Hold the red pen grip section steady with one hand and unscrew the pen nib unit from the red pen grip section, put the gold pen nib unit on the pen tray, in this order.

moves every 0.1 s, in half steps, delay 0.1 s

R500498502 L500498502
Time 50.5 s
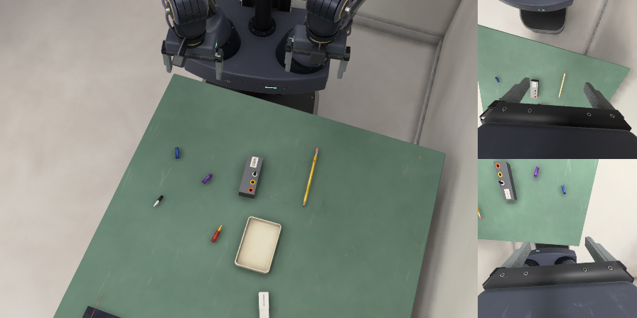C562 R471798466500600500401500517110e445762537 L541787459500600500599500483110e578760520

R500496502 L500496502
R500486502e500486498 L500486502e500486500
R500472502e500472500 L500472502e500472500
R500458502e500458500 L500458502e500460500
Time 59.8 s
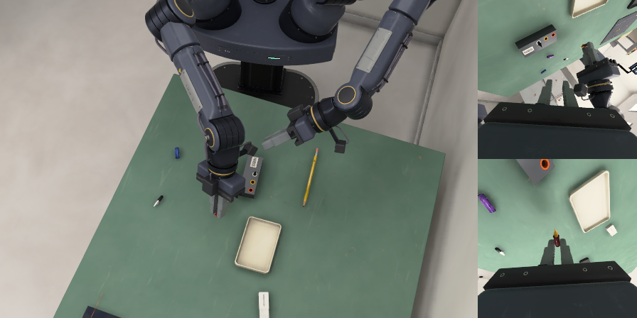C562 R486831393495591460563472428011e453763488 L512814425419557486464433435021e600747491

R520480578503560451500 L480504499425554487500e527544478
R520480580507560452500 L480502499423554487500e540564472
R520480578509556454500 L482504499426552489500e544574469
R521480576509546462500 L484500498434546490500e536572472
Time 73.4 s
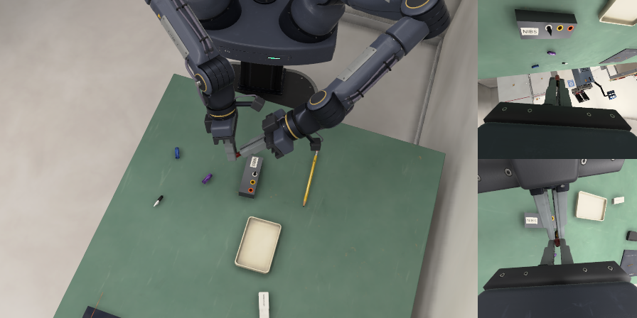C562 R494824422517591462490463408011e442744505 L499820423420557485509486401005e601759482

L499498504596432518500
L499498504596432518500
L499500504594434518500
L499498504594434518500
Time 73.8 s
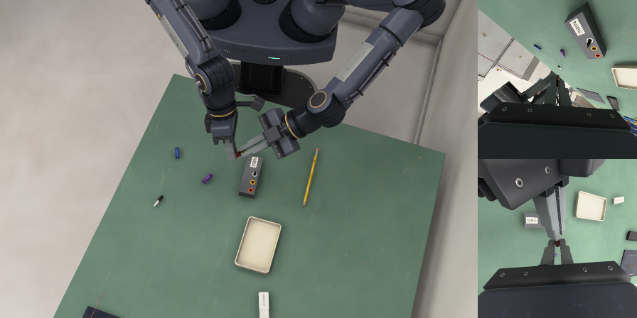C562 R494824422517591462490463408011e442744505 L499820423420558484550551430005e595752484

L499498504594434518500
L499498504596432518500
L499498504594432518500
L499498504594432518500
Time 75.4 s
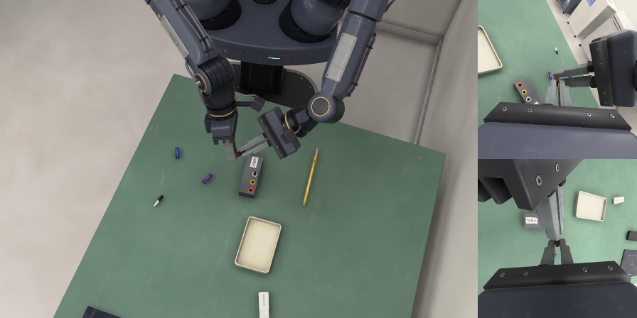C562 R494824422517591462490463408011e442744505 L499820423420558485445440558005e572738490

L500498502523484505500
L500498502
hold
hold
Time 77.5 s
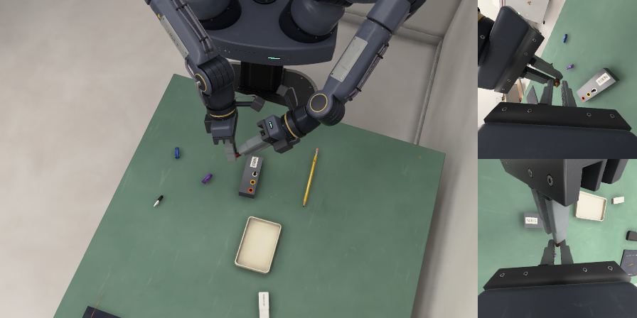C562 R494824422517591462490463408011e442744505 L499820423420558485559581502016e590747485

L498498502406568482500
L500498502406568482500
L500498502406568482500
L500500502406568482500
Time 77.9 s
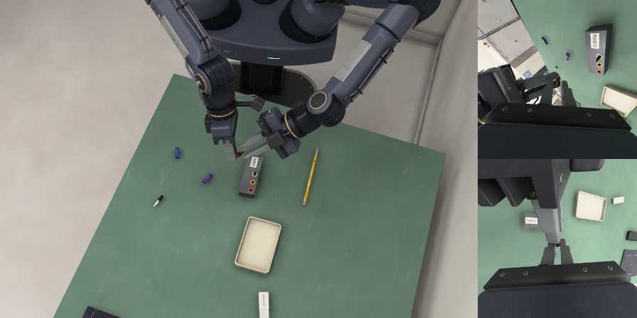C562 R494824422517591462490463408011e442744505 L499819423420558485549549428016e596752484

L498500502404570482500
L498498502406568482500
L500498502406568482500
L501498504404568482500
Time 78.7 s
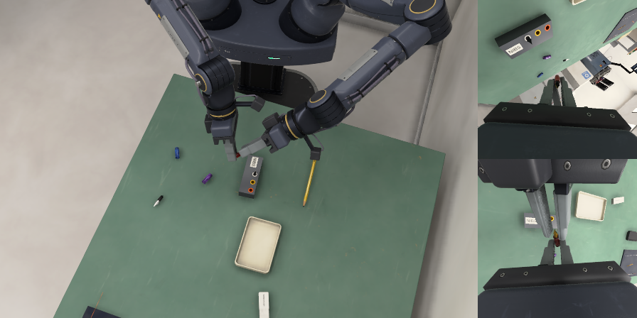C562 R494824422517591462490463408011e442744505 L499820423420558485460430441016e606767480

L500498502406568482500
L500498502404570482500
L500500502409566483485
L498500502431550488500
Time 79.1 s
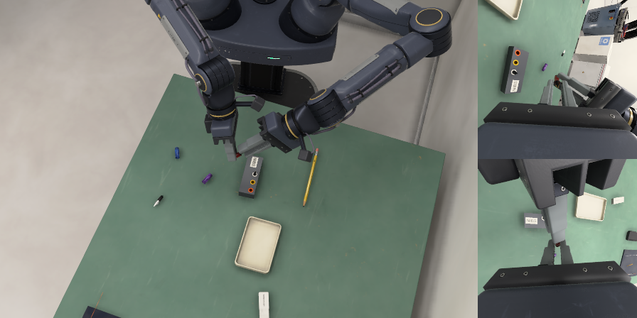C562 R494824422517591462490463408011e442744505 L499820423420558485440422518016e609777478

L498498502456532492500
L498498502477516495500
hold
hold
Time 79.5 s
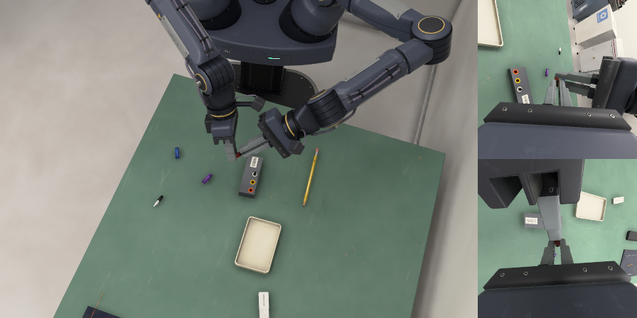C562 R494824422517591462490463408011e442744505 L499820423420558485442431543005e610780477

hold
hold
L500498502525482504500
L500498502552462510500
L498498502575446515500
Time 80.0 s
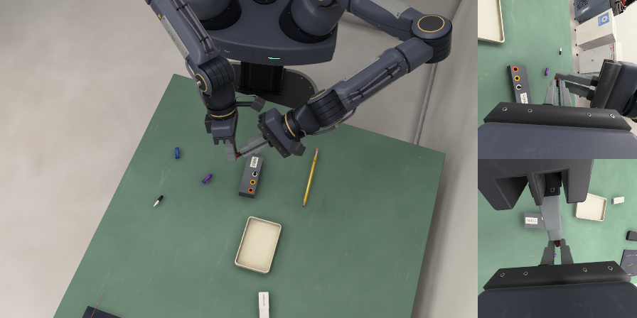C562 R494824422517591462490463408011e442744505 L499820423420558485440423522005e609777477

L498498502586438518500
L500498502594432518500
L500498502596430518500
L501498504593432517500
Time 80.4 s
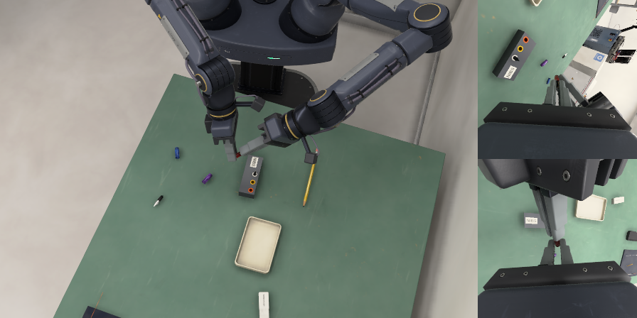C562 R494824422517591462490463408011e442744505 L499820423420558485457427447005e607769479

L499498504596432518500
L499498504594432518500
L498498502594434518500
L499498504593432517500
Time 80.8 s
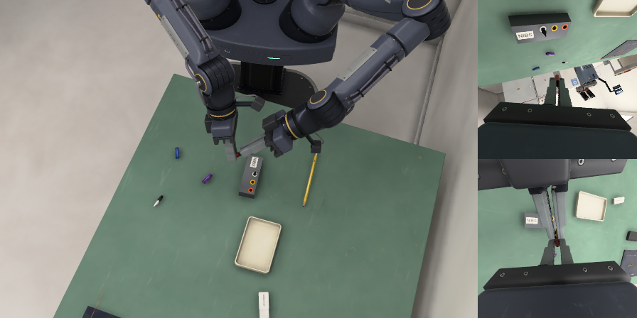C562 R494824422517591462490463408011e442744505 L499819423420558485503478402005e602761481

L501500504593432517500
L499500504596432518500
L499500504594434518500
L499498504596432518500
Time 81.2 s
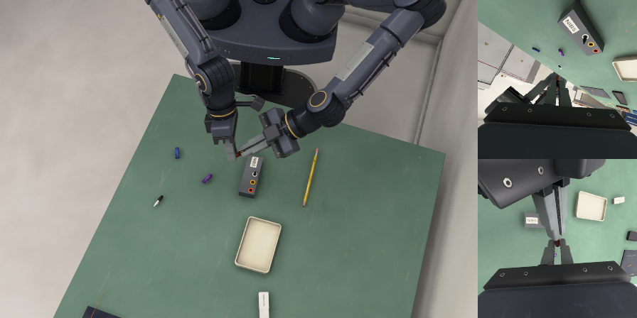C562 R494824422517591462490463408011e442744505 L499820423420558484547544423005e597754483

L499498506594432518500
L499498506594434518500
L499500504594434518500
L499498504596432518500
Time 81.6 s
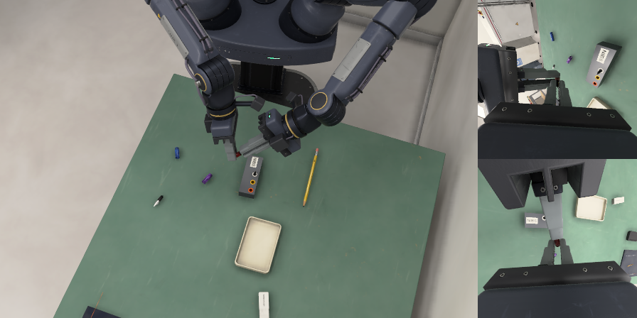C562 R494824422517591462490463408011e442744505 L499820423420558484559580494005e590748485

L499498504594432518500
L499498506594434518500
L499498506594434518500
L497498505594432518500
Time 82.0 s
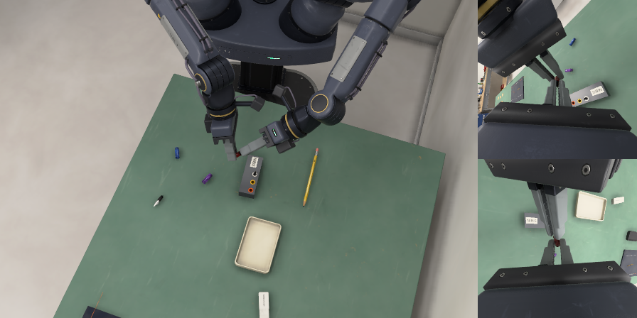C562 R494824422517591462490463408011e442744505 L499820423420558484533564569005e584743487

L497498505594432518500
L499498504596432518500
L499498504596432520500
L499498504592434519500
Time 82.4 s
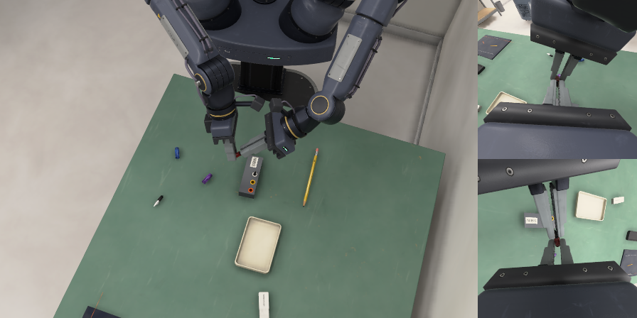C562 R494824422517591462490463408011e442744505 L499819423420558485485505599004e578741488

L499498504594432518500
L499498504596432518500
L499498504589434517511
L498498502571448514500
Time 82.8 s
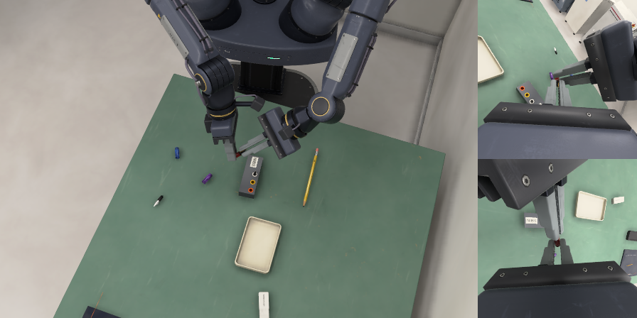C562 R494824422517591462490463408011e442744505 L499819423420558485447444564005e573738490

L498498502546468509500
L500500502523484505500
L500500502
hold
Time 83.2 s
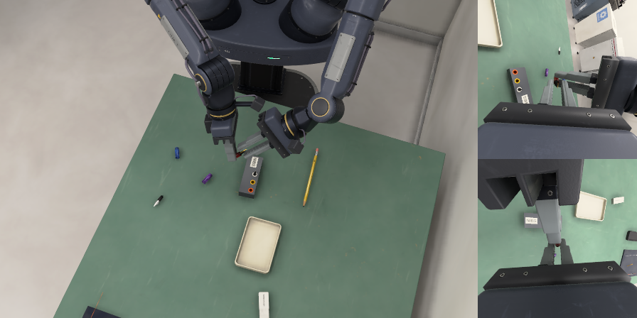C562 R494824422517591462490463408011e442744505 L499819424420558485442430542016e571738490

L502498502500500500500
hold
hold
hold
L498500502475518496500
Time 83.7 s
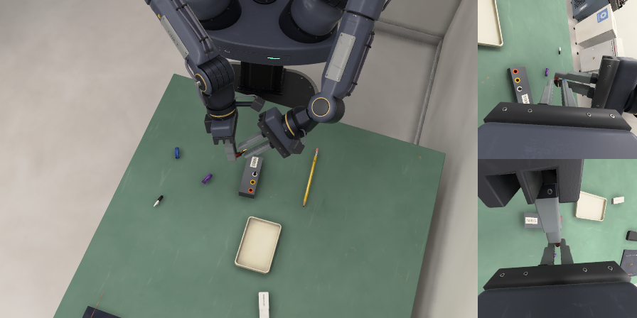C562 R494824422517591462490463408011e442744505 L499819423420558485442430542016e571738490

L498500502448538490500
L500498502425556485500
L502498502414562482500
L500498502407568483500
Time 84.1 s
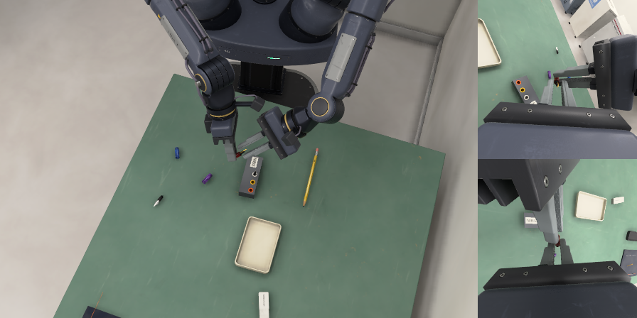C562 R494824422517591462490463408011e442744505 L499819423420559485455458579016e575739489

L500498502404570482500
L500498502406568482500
L500498502406568482500
L500500502407568483500
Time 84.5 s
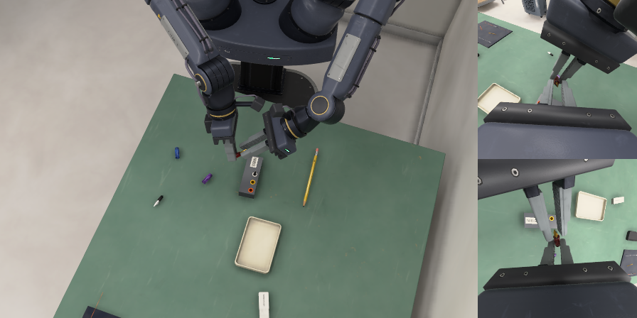C562 R494824422517591462490463408011e442744505 L499819423420559485499524597016e580741488

L500498500407568483500
L500498502406570482500
L498498502406568482500
L498500502406568482500
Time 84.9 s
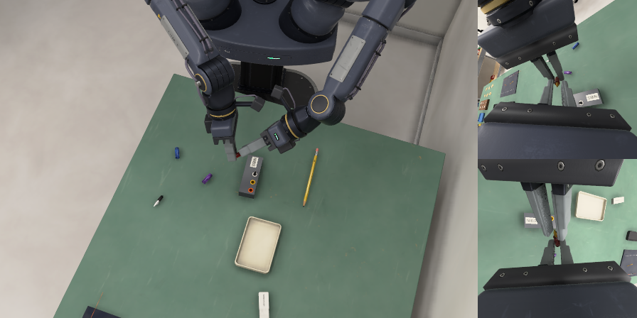C562 R494824422517591462490463408011e442744505 L499819423420558485544574551016e586745487

L501500504406568482500
L500498502406568482500
L500498502406568482500
L500498502404570482500
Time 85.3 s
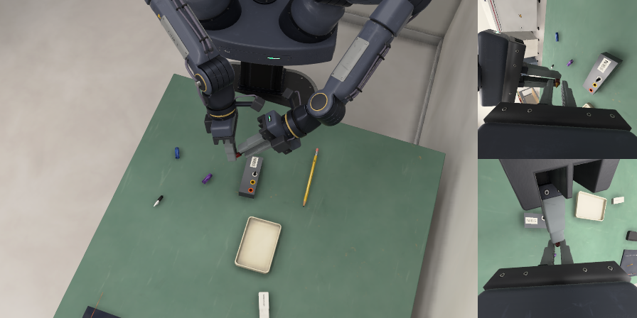C562 R494824422517591462490463408011e442744505 L499820423420558485560575472016e592749485

L500498502404570482500
L498498502406568482500
L498498502408566481500
L500498502406568482500
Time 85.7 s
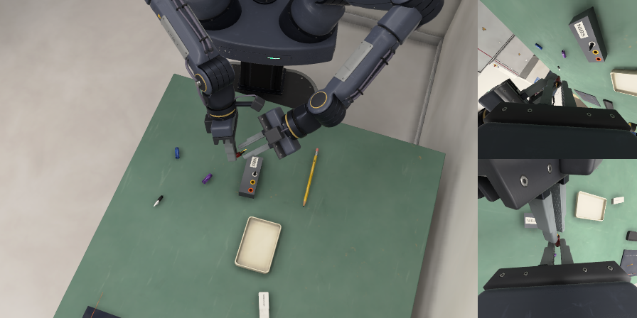C562 R494824422517591462490463408011e442744505 L499819423420558485536526411016e598755483

L500498502406568482500
L500498502407568483500
L498498502406570482500
L500500502406568482500
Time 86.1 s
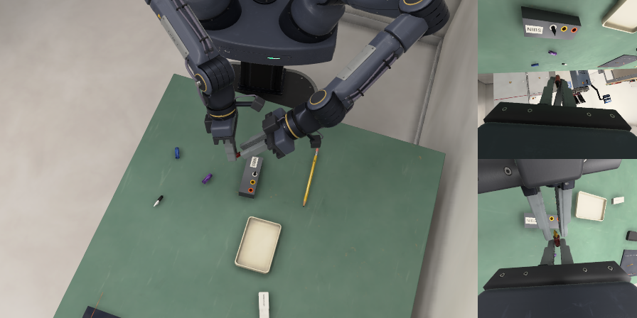C562 R494824422517591462490463408011e442744505 L499819423420558485489461409016e603762481

L498498502404568482500
L499500504404568482500
L498498502406568482500
L500498502406568482500
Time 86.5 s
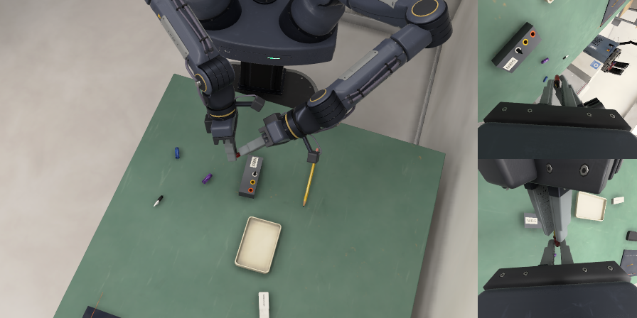C562 R494824422517591462490463408011e442744505 L499820423420558485448421468016e608771479

L500498502411564483484
L500500502431550488500
L498498502456532492500
L498498502479516495500
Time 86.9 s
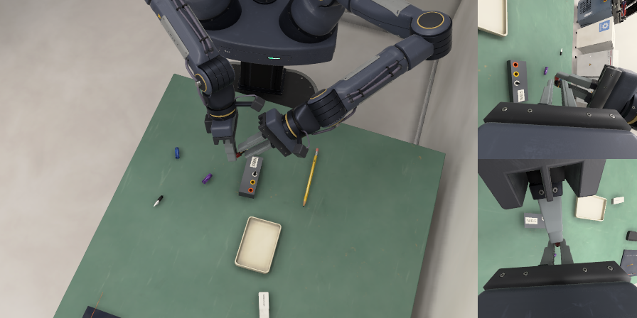C562 R494824422517591462490463408011e442744505 L499820423420558485441427535015e610778477

L499498504492506497500
hold
hold
hold
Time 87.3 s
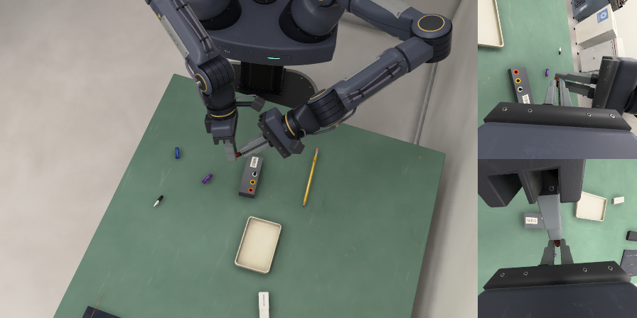C562 R494824422517591462490463408011e442744505 L499819423420558485441431542005e610778477

hold
L498498502517490504500
L498498502535476507500
L498498502558456512500
L499498504579442515500
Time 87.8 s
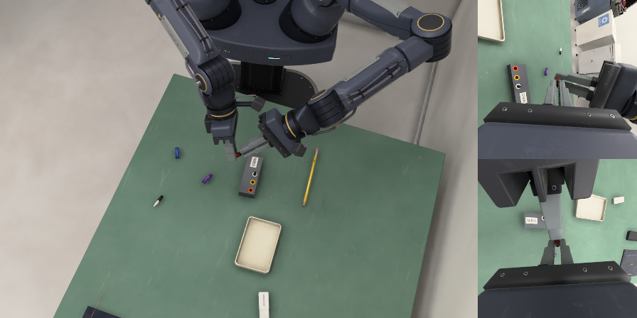C562 R494824422517591462490463408011e442744505 L499819423420558485440424524005e609775478

L499498504592434519500
L499498504594434518500
L499500504594432518500
L499498504593432517500
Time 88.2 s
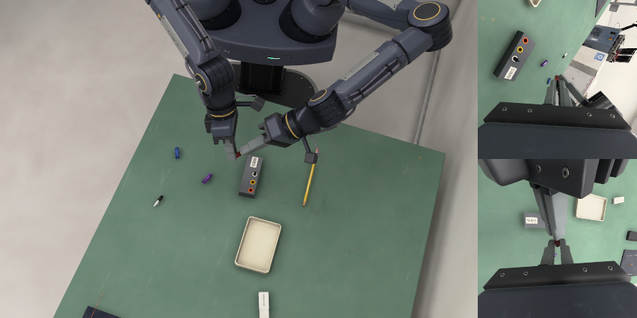C562 R494824422517591462490463408011e442744505 L499819423420558485457426448005e606767480

L499498504591434517500
L499498504594434518500
L499500504592434519500
L499500504594432518500
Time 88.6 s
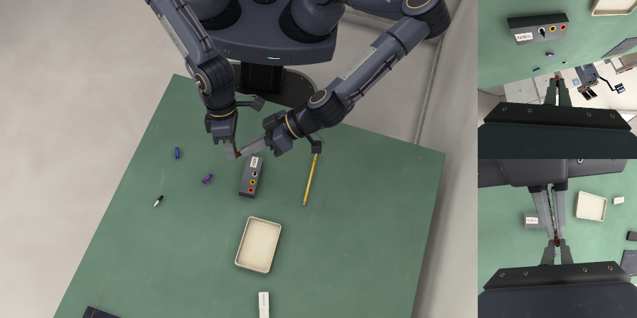C562 R494824422517591462490463408011e442744505 L499819423420558485500475403005e602759482

L499498504594432518500
L499498504594434518500
L499498504594434518500
L499498504594434518500
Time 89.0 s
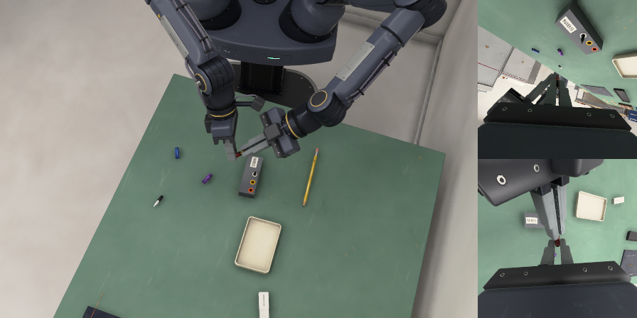C562 R494824422517591462490463408011e442744505 L499819423420558484545540420005e596753484

L499498504594434518500
L497498505591434517500
L499500504591434517500
L499498504594434518500
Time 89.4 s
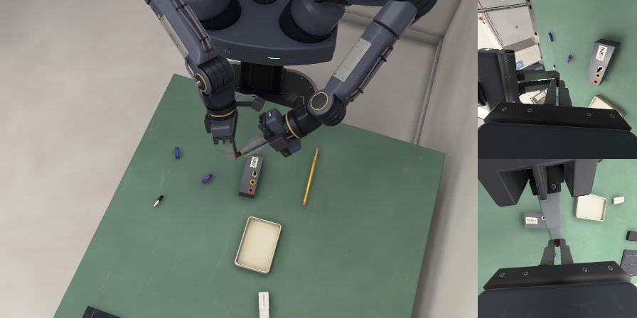C562 R494824422517591462490463408011e442744505 L499819423421558484560579488005e590747486

L499500504594434518500
L499498504592434519500
L499498504594432518500
L499498504594432518500
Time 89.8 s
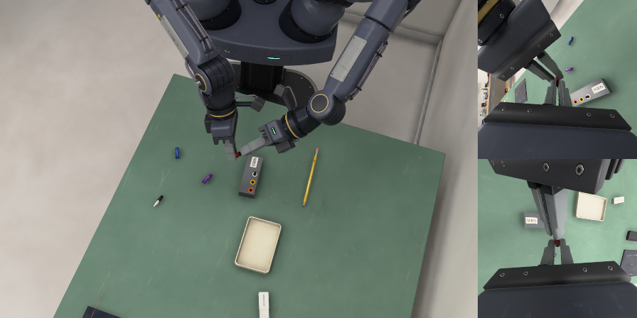C562 R494824422517591462490463408011e442744505 L499819423420558484537568564005e584743487

L498500502594434518500
L498500502592434519500
L499500504591432517500
L499498504591434517500
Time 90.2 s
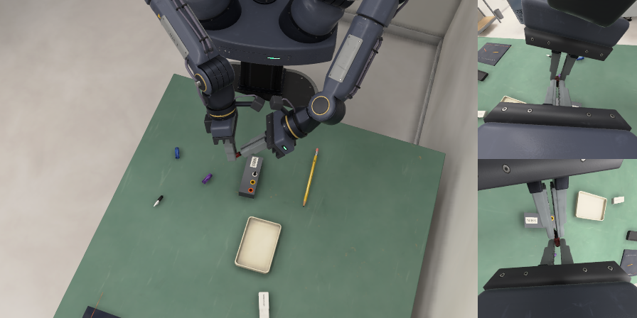C562 R494824422517591462490463408011e442744505 L499819423420558485490512599005e578740489

L499498504592434519500
L498500502594432518500
L499500504591434517500
L499500504593434517500
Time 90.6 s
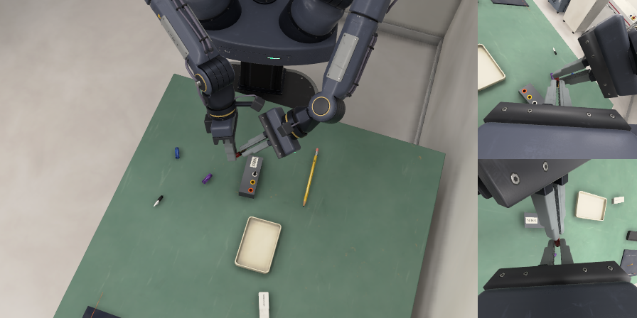C562 R494824422517591462490463408011e442744505 L499819423420558484450450571005e573738490

L499500504594434518500
L499498504590436519500
L501498504569450514500
L503496506546468507500
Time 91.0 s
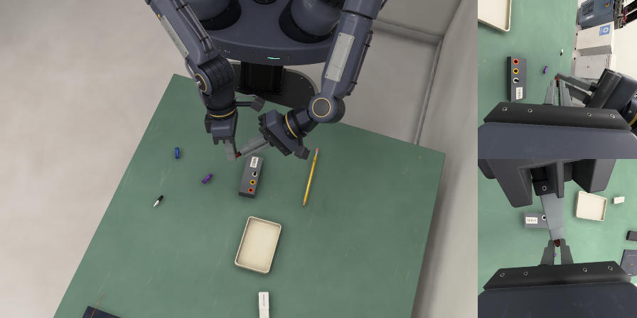C562 R494824422517591462490463408011e442744505 L499819423420558485441419501005e569737491

L503496506523484505500
hold
hold
L501498504500502500500
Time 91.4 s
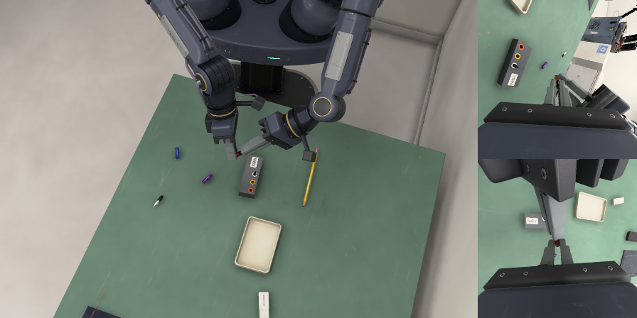C562 R494823422517591462490463408011e442744505 L500819423420558484445419482005e568737491

hold
hold
L500498502500500500500
hold
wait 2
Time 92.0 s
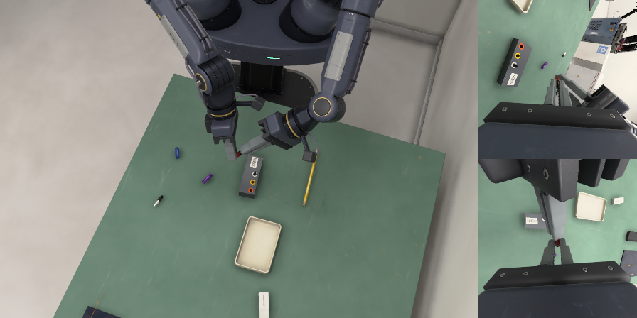C562 R494824422517591462490463408011e442744505 L500819423420558484445419481005e568737491

L500498502500500500500
hold
hold
hold
L500498502500500500511
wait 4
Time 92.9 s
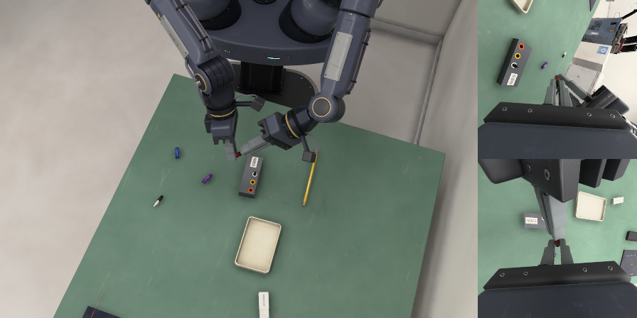C562 R494824422517591462490463408011e442744505 L500819423420558484445419481015e568737491

hold
L500498502498500500500
L501498504481514497500
L501500506458532492500
L501500504437548487500
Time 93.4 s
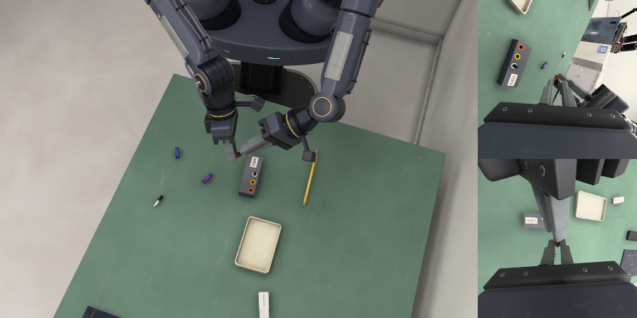C562 R494824422517591462490463408011e442744505 L500819423420558485443419492016e569737491

L500498502423558485500
L500498502415562484500
L500498502411564483500
L500498502413562483500
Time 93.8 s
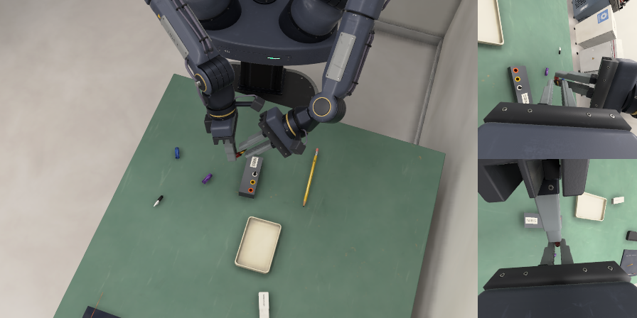C562 R494824422517591462490463408011e442744505 L500819424420558485445439557016e573738490

L500498502413564483500
L500500502413564483500
L500500502413564485500
L500500502411566483500
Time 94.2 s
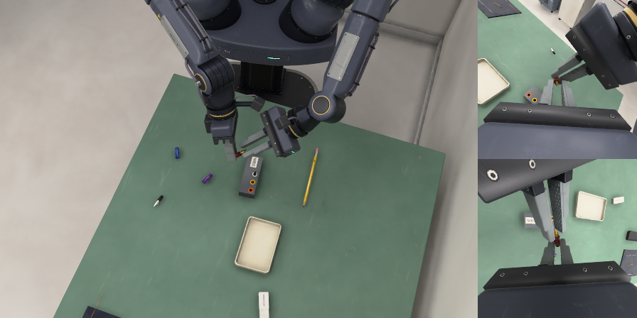C562 R494824422517591462490463408011e442744505 L500819423420559485477494597016e578740489

L500498502413564483500
L498498502413564483500
L498498502415562484500
L500498502413564485500
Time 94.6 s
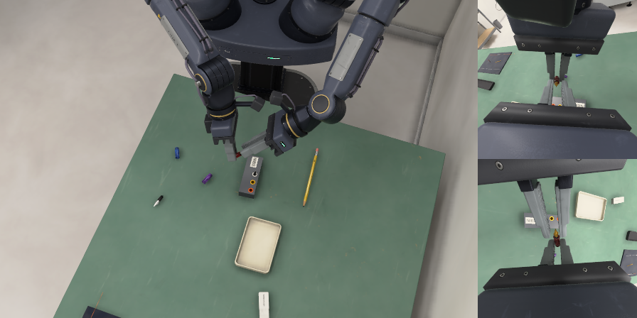C562 R494824422517591462490463408011e442744505 L500819424420559485523552582016e583742488

L500498502413564483484
L500500502427554485500
L498500502448538490500
L500498502471520496500
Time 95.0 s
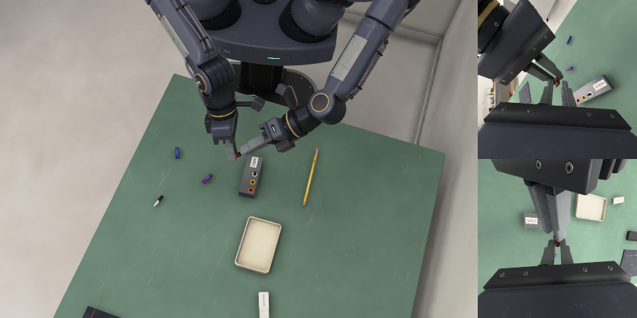C562 R494824422517591462490463408011e442744505 L500819424420559485553580528015e587745487

L498498502488508498500
hold
hold
hold
